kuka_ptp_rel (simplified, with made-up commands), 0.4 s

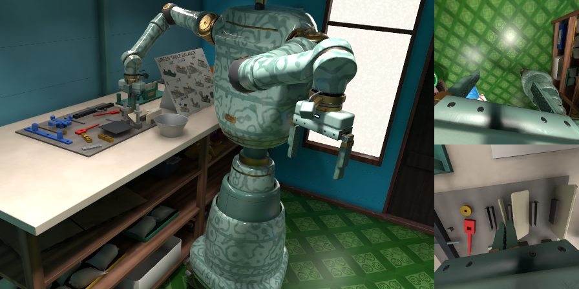R joints 37 99 -71 110 -112 57 -30, 273 -526 54, 1 0 -100, -50 87 0, 3. L joints 88 2 71 88 46 139 39, 410 554 269, 0 0 -100, 0 -100 0, 110. Torso joints 349. Base. Camera 1044 972 603, -60 -70 -39, -77 63 7

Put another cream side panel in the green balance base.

R: PTP_REL {A1 0.98, A2 3.09, A3 1.96, A4 2.47, A5 1.60, A6 2.81, A7 -1.80}
R: GRIP(0.0)
